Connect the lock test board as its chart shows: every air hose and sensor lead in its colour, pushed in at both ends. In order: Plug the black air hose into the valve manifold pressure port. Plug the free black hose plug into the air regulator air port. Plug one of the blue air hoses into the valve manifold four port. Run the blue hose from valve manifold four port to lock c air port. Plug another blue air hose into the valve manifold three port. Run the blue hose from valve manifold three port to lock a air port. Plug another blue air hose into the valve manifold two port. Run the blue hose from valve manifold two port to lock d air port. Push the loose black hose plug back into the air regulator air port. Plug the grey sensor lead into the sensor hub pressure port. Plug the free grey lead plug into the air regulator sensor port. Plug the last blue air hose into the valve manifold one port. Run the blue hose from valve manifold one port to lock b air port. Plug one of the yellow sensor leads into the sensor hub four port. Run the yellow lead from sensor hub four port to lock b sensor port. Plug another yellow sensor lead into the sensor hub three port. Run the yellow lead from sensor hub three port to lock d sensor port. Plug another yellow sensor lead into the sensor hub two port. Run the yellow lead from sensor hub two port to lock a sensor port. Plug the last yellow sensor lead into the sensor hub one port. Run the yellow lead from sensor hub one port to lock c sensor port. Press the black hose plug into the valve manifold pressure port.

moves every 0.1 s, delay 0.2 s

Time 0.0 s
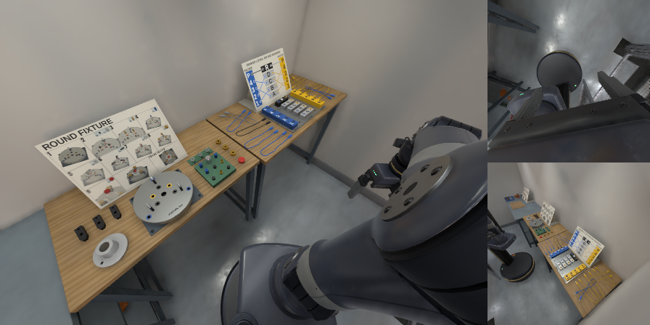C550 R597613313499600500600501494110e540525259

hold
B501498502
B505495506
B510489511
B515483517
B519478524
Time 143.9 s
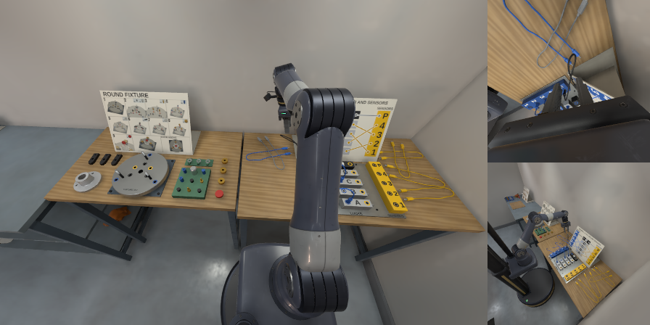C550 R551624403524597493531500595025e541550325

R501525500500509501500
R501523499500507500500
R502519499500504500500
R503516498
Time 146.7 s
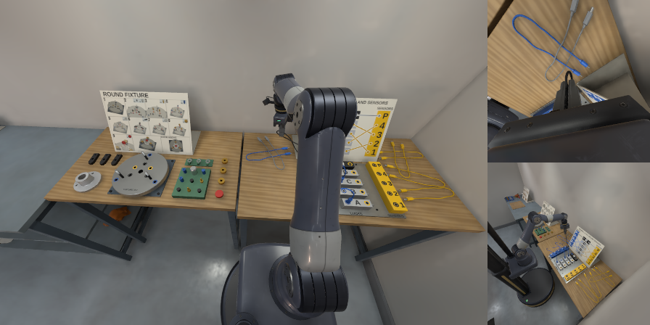C550 R544629401510599496541500591003e541546320

R496484479504497511500
R496485476504497511500
R496485476504496511500
R497486475504496511500
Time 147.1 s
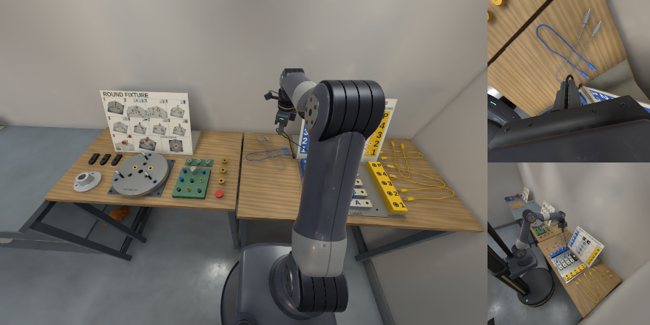C550 R541622393495600502537500593003e544538309

R499489474504497510500
R501492472503497509500
R502495471502496508500
R502496471502496507500
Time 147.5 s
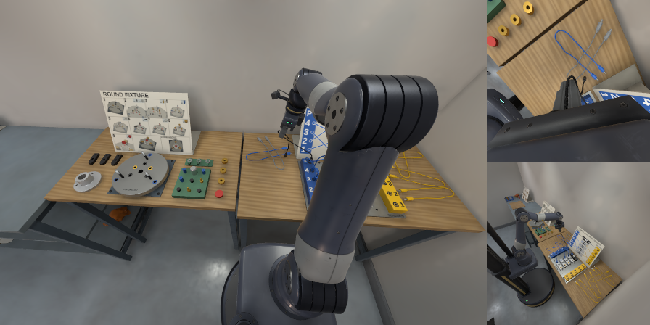C550 R540617382479598508532499595003e546532296

R503497472501497506500
R502498479501497505500
R501499486
R501499493500499502500
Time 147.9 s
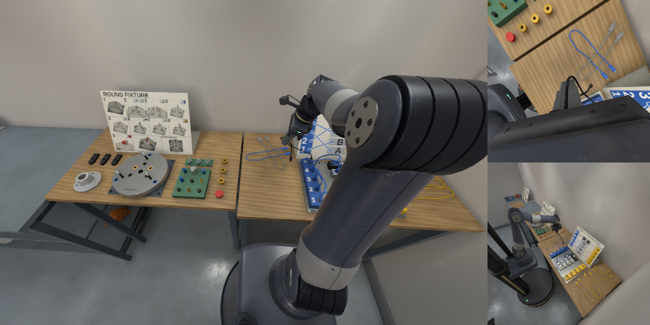C550 R541616371469595509527500596003e547528287

hold
hold
hold
R499504497500499499500
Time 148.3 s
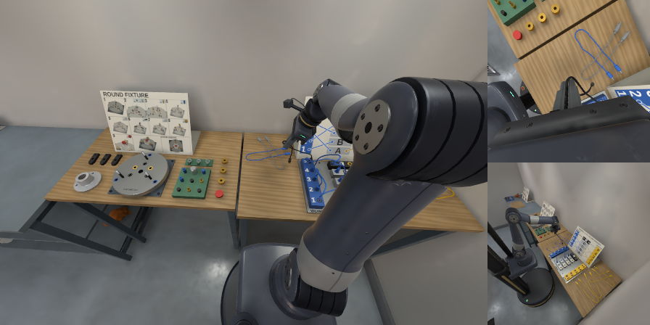C550 R541616368467594509526500597003e547528286

R499509494
R499516491499498498500
R499522488499497496500
R499524485499496495500
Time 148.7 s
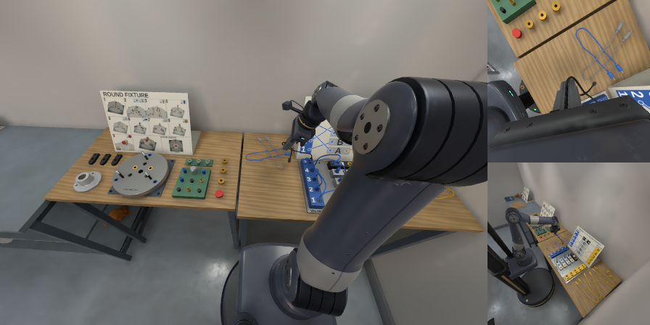C550 R541619367468594509525500597003e547528286

R501524483499496494500
R501524483499496493500
R501523483498495492500
R502523483498495492500
